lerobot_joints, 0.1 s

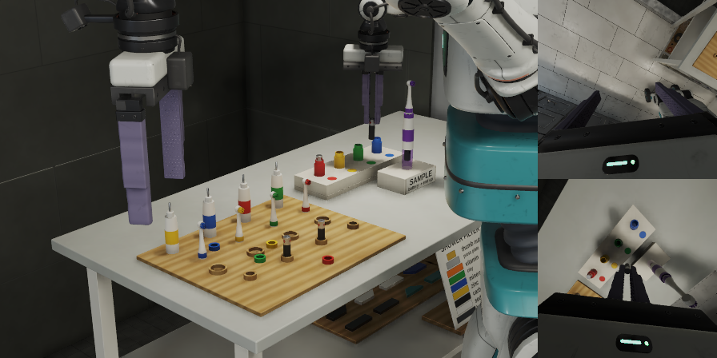R joints 86 102 -100 93 -93 75 -98, 287 -630 160, 0 -5 -100, -100 2 0, 13. L joints -33 129 32 83 123 -87 13, 471 422 392, 0 0 -100, 0 -100 0, 128. Torso joints 387. Base. Camera 178 1340 769, 16 -92 -36, -99 -17 -2
{"right_j1.pos": 86.1, "right_j2.pos": 102.4, "right_j3.pos": -100.2, "right_j4.pos": 92.9, "right_j5.pos": -93.0, "right_j6.pos": 75.4, "right_j7.pos": -97.8, "right_grip.pos": 10, "left_j1.pos": -32.7, "left_j2.pos": 129.2, "left_j3.pos": 31.9, "left_j4.pos": 82.5, "left_j5.pos": 122.9, "left_j6.pos": -87.4, "left_j7.pos": 13.4, "left_grip.pos": 100, "t1.pos": 387.3, "forward.pos": 0.0, "left.pos": 0.0, "turn_left.pos": 0.0}

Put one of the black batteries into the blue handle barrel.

{"right_j1.pos": 86.6, "right_j2.pos": 100.2, "right_j3.pos": -99.5, "right_j4.pos": 81.5, "right_j5.pos": -91.1, "right_j6.pos": 76.4, "right_j7.pos": -108.3, "right_grip.pos": 0, "left_j1.pos": -32.7, "left_j2.pos": 129.2, "left_j3.pos": 31.9, "left_j4.pos": 82.6, "left_j5.pos": 122.9, "left_j6.pos": -87.4, "left_j7.pos": 13.4, "left_grip.pos": 100, "t1.pos": 387.2, "forward.pos": -0.2, "left.pos": 0.0, "turn_left.pos": 0.0}
